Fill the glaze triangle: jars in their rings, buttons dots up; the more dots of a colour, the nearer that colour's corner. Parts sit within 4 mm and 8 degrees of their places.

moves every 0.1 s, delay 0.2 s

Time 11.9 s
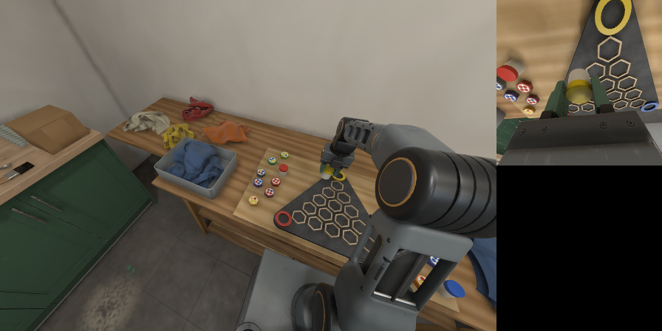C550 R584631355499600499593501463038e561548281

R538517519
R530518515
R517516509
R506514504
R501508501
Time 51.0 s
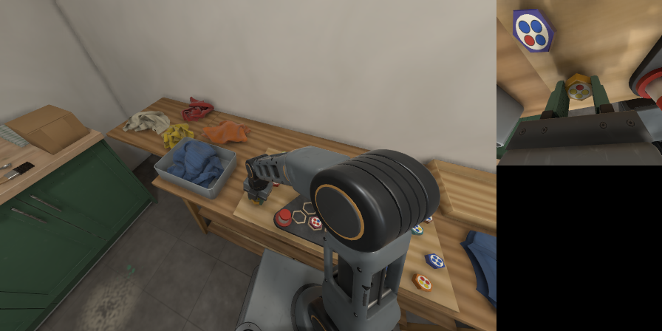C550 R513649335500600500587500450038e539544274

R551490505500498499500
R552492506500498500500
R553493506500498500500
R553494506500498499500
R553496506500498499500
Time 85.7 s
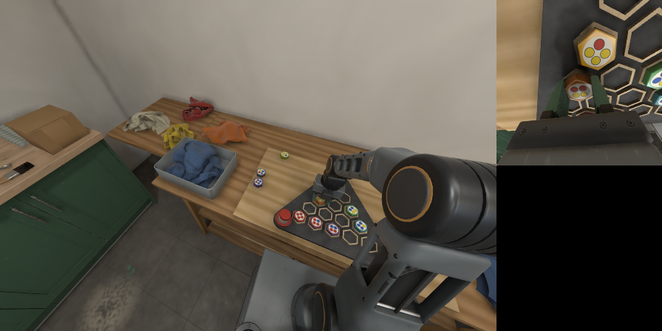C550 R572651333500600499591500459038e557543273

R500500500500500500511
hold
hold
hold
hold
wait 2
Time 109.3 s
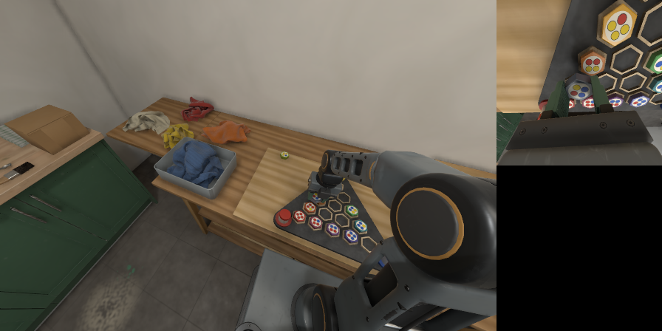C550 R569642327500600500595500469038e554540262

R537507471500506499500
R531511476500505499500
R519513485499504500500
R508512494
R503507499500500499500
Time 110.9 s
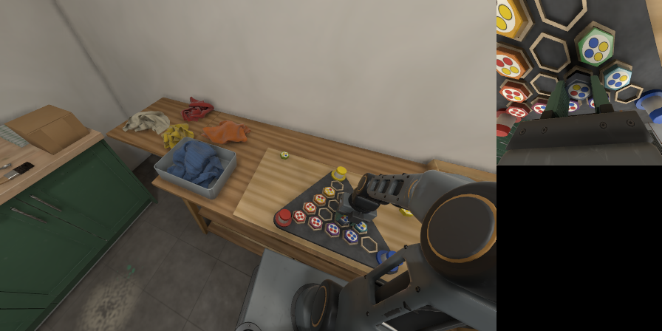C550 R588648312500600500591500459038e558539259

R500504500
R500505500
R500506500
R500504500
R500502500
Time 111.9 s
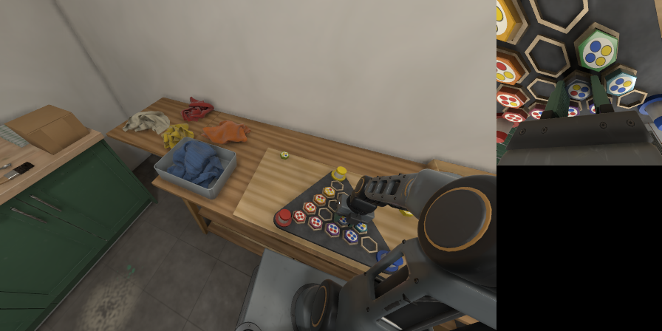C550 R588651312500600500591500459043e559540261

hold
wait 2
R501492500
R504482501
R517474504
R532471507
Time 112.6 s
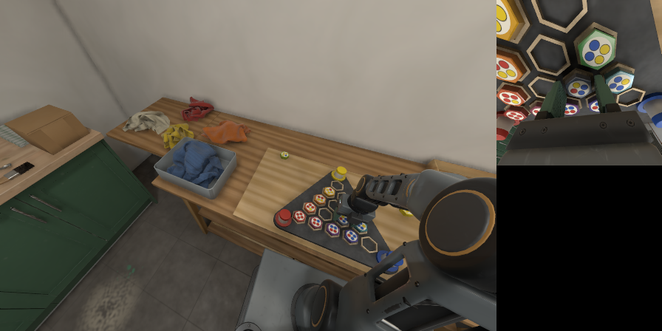C550 R588647312500600500591500459049e558539259

R544476510
R550483512500500500507
R553489513
R553494512
R554497512
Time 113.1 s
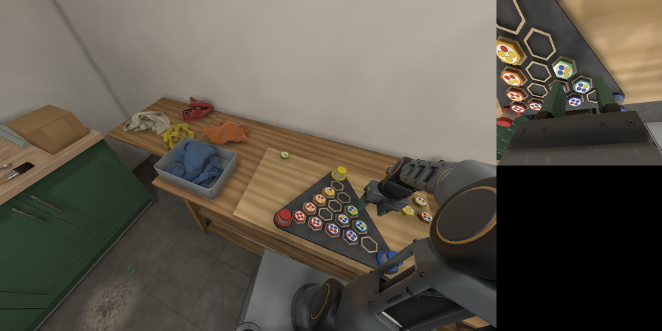C550 R612636318500600500591500459049e565541263

R554499513
R554501513
R554504512
R554507512
R553509513
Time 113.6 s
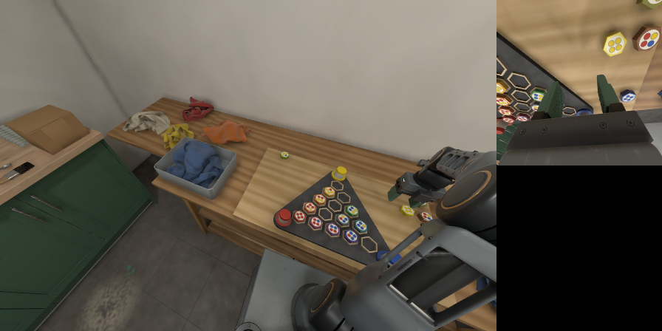C550 R642635324500600500591500459056e583552273

R552512513
R550516512
R544522511500500500500
R535525509
R521522506
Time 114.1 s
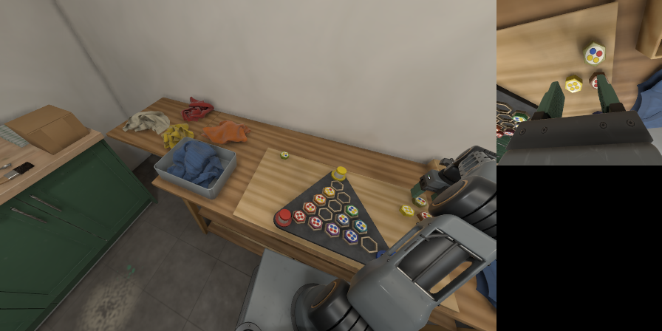C550 R670642330499600500591500459056e603573282

R508516503
R501508502
R500503501
R500501501
hold
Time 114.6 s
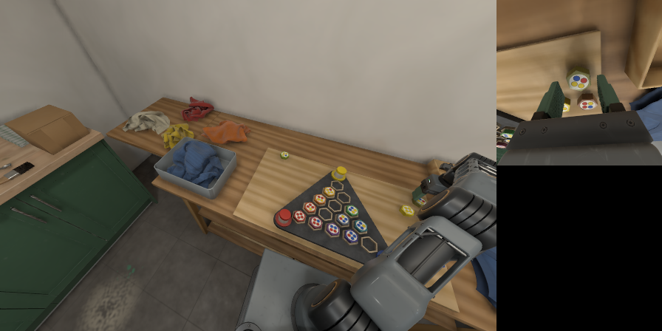C550 R676650332500600500591500459056e608582284

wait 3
R500506500
R500511500
R500512500
R500509500500500500477
R500505500
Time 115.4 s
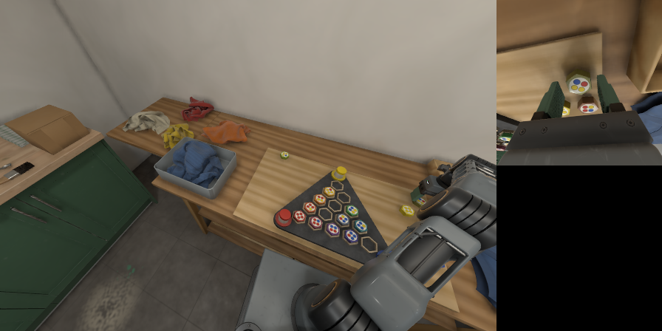C550 R676653332500600500591500459056e608584285

R500502500
hold
hold
hold
hold
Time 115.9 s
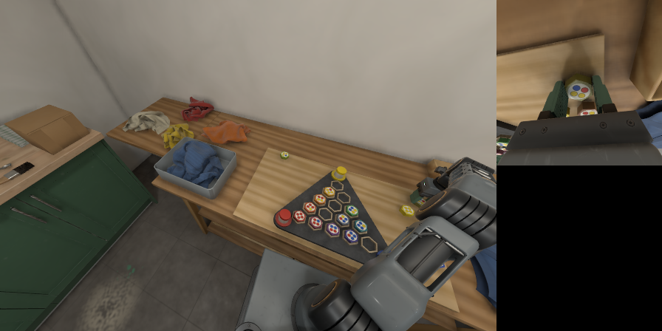C550 R676655332500600500591500459038e608584285

R500500500500500500492
hold
hold
R496493500
R489486500
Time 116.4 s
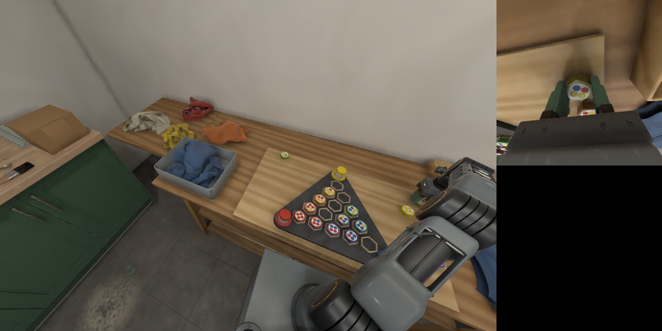C550 R676655332500600500591500459038e608584285

R475479499
R461477497
R452478497
R448481497
R447483497
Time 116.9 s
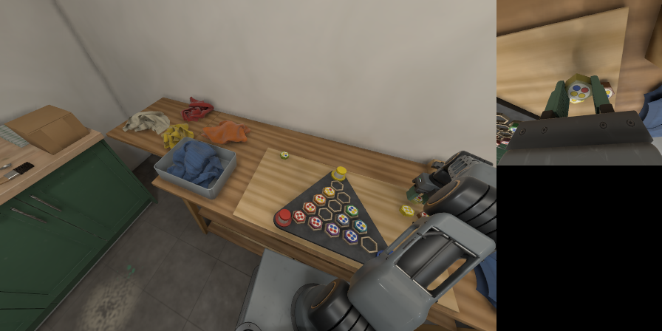C550 R660645331500600500591500459038e597566282

R447485497
R447487497
R447489497
R447491496
R446493497
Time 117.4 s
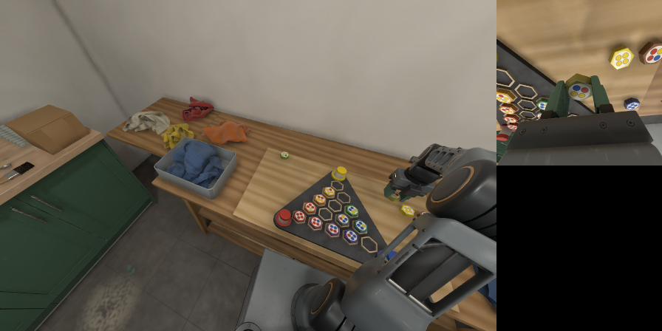C550 R630637329500600500591500459038e578549274

R445496497
R445499497
R446505497
R449512498
R459521498
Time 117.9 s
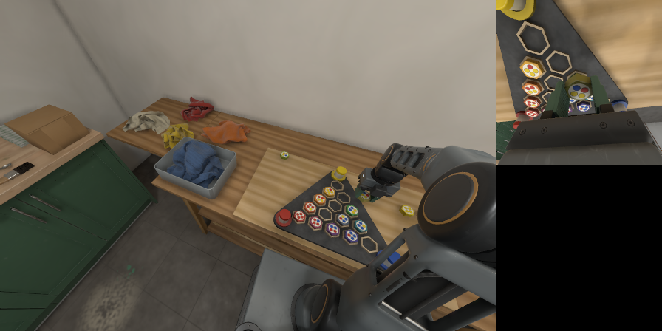C550 R600636328500600500591500459038e562542266

R471527499
R485523500500500500500
R494516500
R499508500
hold
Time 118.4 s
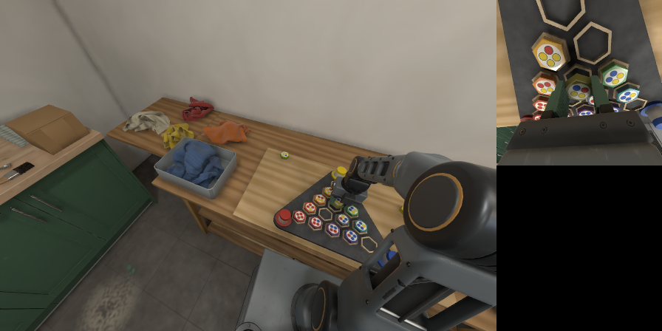C550 R586647327500600500591500459038e560542268

hold
hold
hold
R500500500
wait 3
R500501500
R500502500
R500504501
R500505501
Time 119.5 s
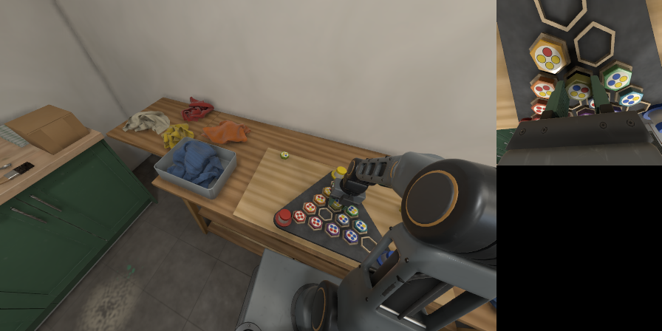C550 R586649327500600500591500459038e560542269

R500505500
R500505499
R500504500
R500502500
R500500500500500500511
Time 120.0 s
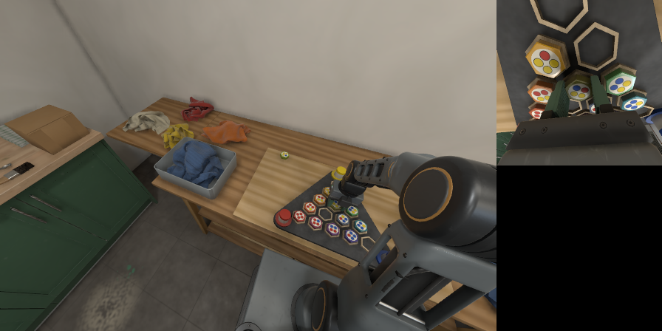C550 R586651327500600500591500459038e561543271

hold
hold
hold
hold
hold
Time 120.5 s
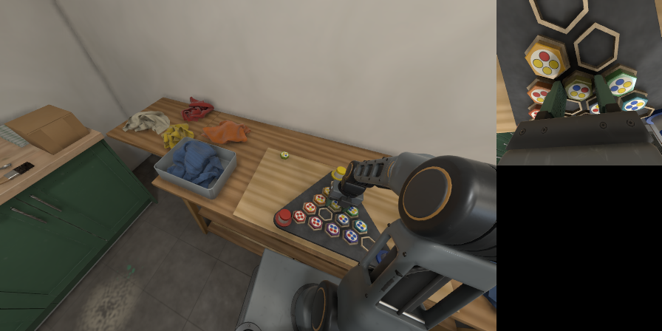C550 R586651327500600500591500459049e561543271

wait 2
R500493500
R499484502
R493475512500502500500
R487471525500505500500
R481475535500507500500
R478482541500507500507
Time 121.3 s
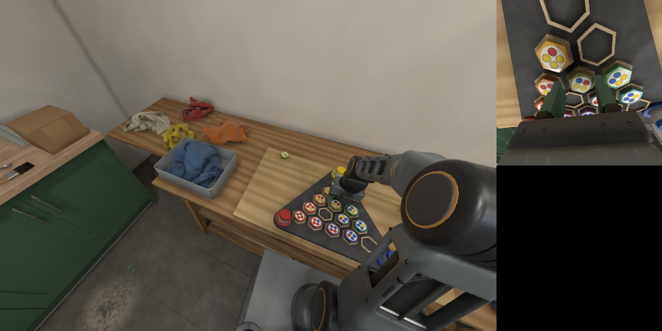C550 R584643331500600500590500457049e558542269

R476488544500508500500
R475493544500508500500
R475496544500508500500
R476498545500508500500
R476501546501508500500
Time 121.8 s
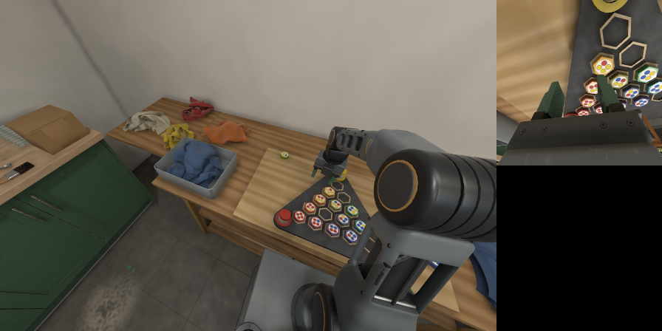C550 R571635354500600499583499444056e556548282

R475504545501508500500
R475506545501508500500
R476509545501508501500
R477513544501508501500
R478517542500507500500
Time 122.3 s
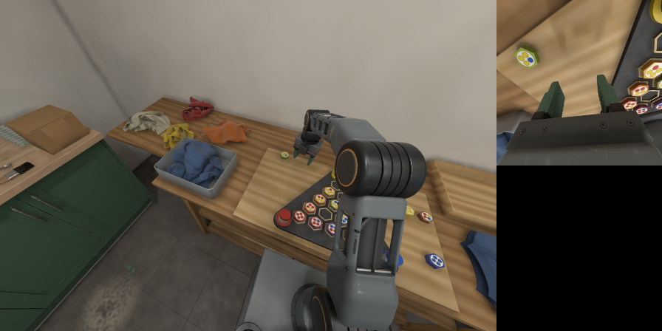C550 R557636379500600499573499432056e552562301

R481522534500506500500
R486524526501505500500
R492520515
R498515506
R501507502
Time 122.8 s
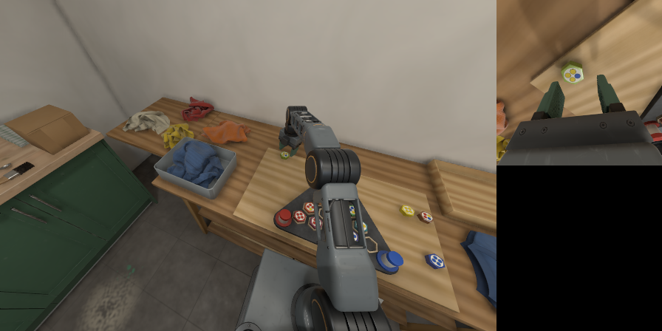C550 R547647398500600499565499424056e548582315

R501502500
hold
hold
hold
hold
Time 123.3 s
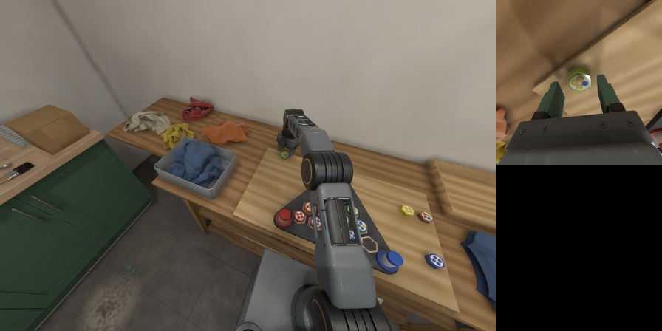C550 R547650399500600500565500424056e549583316

hold
R500506500500501500500
R500511500
R501511500
R501508499500500500477
R500505500
hold
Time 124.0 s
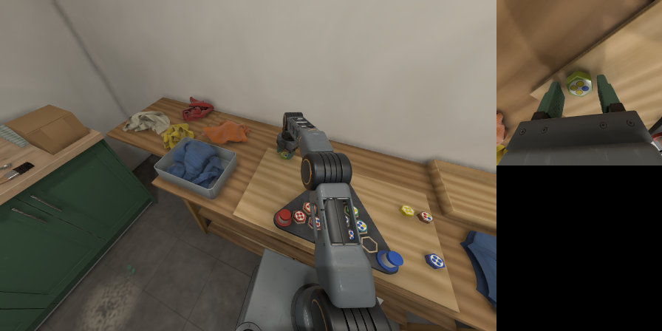C550 R547654398500600500564500423056e549584316

R500501500
hold
hold
hold
hold
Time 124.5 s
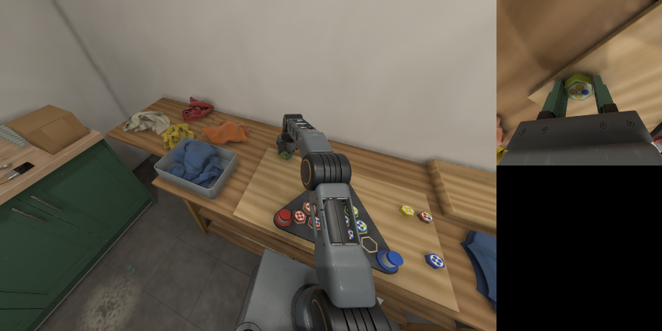C550 R547655399500600500564500423039e549585316

hold
R502493497500499500492
R507485492500498500500
R517480480500496500500
R526480468500494500500
R531481462500492500500
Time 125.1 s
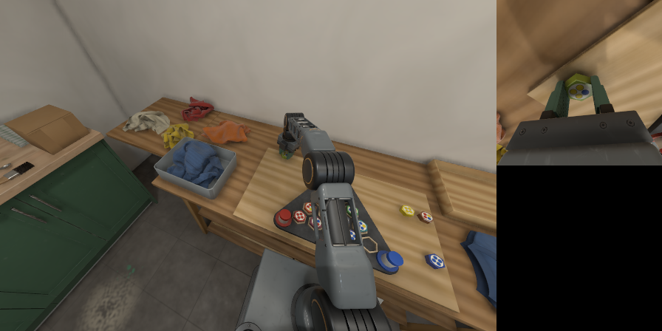C550 R549651396500600500566500425038e550577312

R533483459499491500500
R534487459499491500500
R534489458499492500500
R535490458499492500500
R535492458500491500500
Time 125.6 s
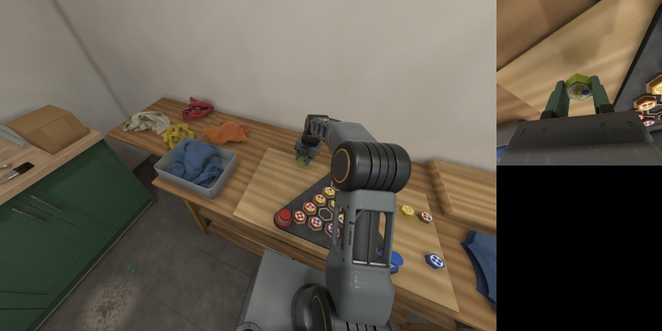C550 R567642374500600500577500436038e557557295

R535495458500491500500
R535497458499491500500
R535500458499491500500
R534505459499492500500
R530513464500493500500
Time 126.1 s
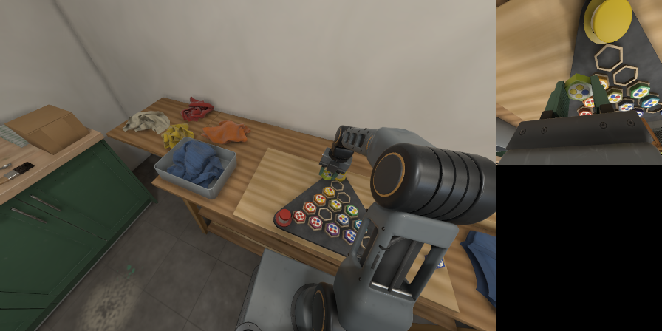C550 R586639351500600500586500450038e562547279

R523519473500494500500
R513518485
R505514494499499499500
R502508499
hold
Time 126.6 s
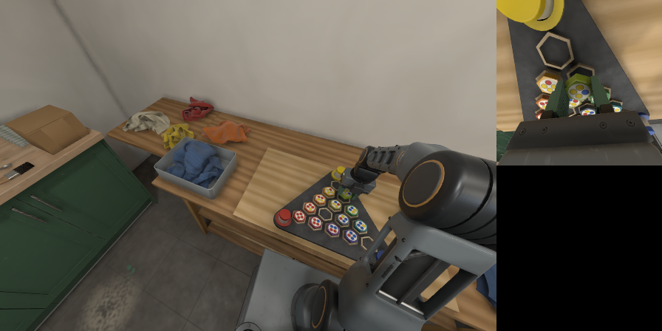C550 R598647336500600500591500459038e566546276

R500500500
hold
hold
hold
hold
